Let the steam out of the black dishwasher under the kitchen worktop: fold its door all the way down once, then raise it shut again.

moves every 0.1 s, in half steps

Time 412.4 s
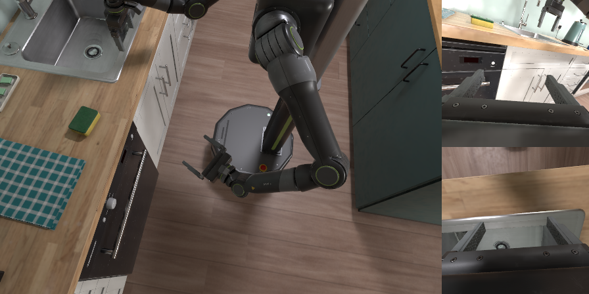C567 R415711448500600500484500401110e481683467 L483734342422507563561483577110e581681308

R503498501 L503498501500500500497
R500502504495500504500 L494506500503498492500
R495506508488502509500 L480516497508496482491
R498508518482502513500 L464528490517492470500
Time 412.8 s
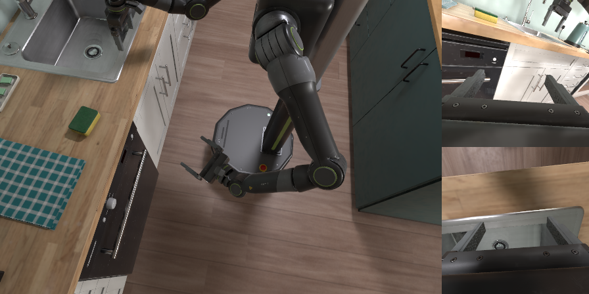C567 R414712449496600494483494402110e482685468 L480736342422511561557473578101e580682308

R508510531474504516500 L451538484521488460486
R522508541468504517500 L443542479523484455500
R534502545467504519500 L442540477525482454494
R551498549470504522500 L444540472528478455500
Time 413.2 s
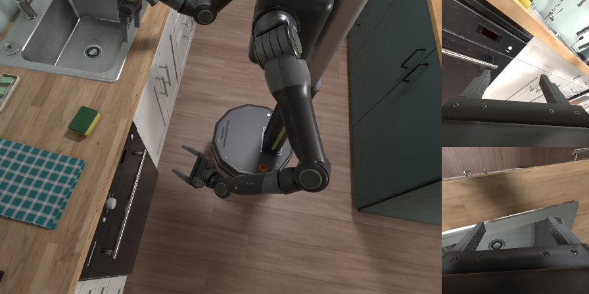C567 R419714458481594472483469407110e490699478 L467746337421527556533443575088e571688307

R569496551472504523500 L446540469528476455493
R582494546476504522500 L446540469529478457500
R592494540482506520500 L443540468529478459493
R597496531486508520500 L444542470531478458500
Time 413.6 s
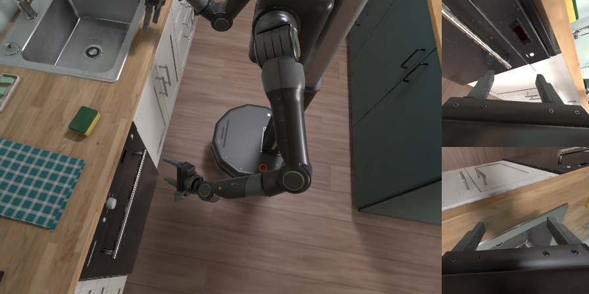C567 R438712467464584459486451414110e508715487 L454755330424541550500422562074e560694307

R599496524488510519500 L444544472532480456493
R586496519489510517500 L443546474530482454500
R566496511492508512500 L443546474528482455494
R539498507497506508500 L444544476527482453500
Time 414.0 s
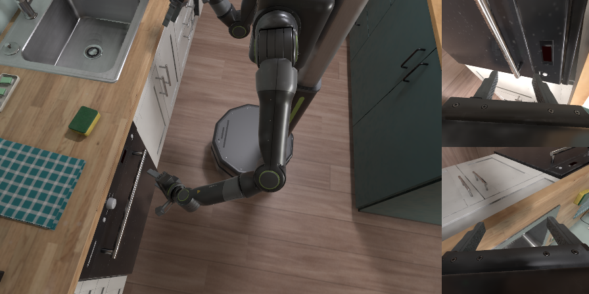C567 R455711470451575456487444418110e528724487 L441766324433553551464416541061e543701310

R517500504 L445542480525482452494
R503500503 L449538483522480451500
L454532485520480452497
L464522490516482458500
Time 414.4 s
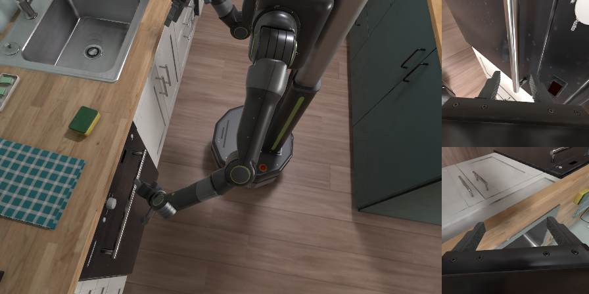C567 R455712470450575457487444418110e530725487 L430774320447566553432430520052e522704315

L474514495513486467500
R504498500498500501500 L489506498507492480500
L497500499
hold
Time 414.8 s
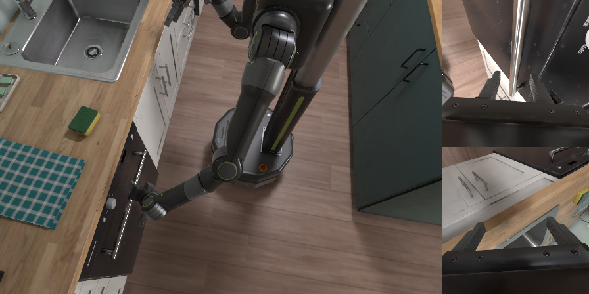C567 R455712470450575456487444419110e531725487 L427776319454570554422438513052e512703318

hold
hold
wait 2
R503498503 L503494503
hold
